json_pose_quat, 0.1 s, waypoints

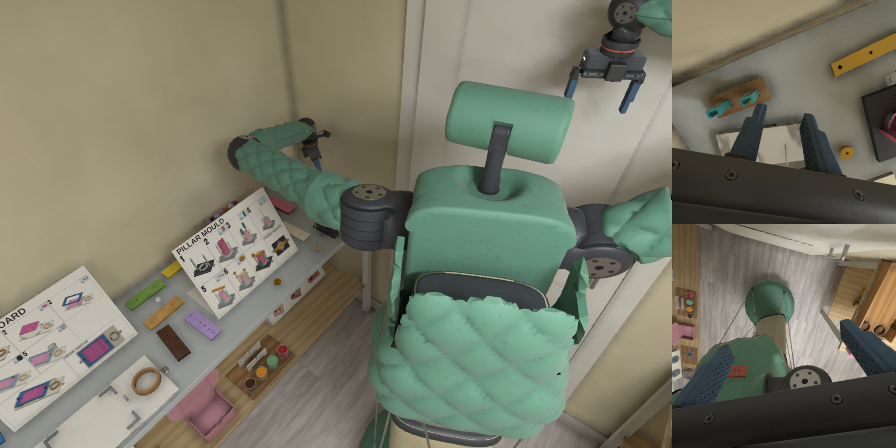R 347 -235 782, 0 0 -100, 0 -100 0, 110. L 874 596 145, 9 -15 -98, -88 -48 -1, 36. Base. Camera -651 135 1289, 70 18 -69, 21 -98 -4
{"right": {"position": [0.347, -0.235, 0.782], "rotation": [0.000, 1.000, 0.000, -0.001], "gripper": 0.110}, "left": {"position": [0.874, 0.596, 0.145], "rotation": [0.041, 0.858, -0.506, 0.077], "gripper": 0.036}, "base": [0.000, 0.000, 0.000]}

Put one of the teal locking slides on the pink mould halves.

{"right": {"position": [0.347, -0.235, 0.783], "rotation": [0.000, 1.000, 0.000, 0.000]}, "left": {"position": [0.902, 0.612, 0.125], "rotation": [0.028, 0.940, -0.329, 0.090], "gripper": 0.042}}
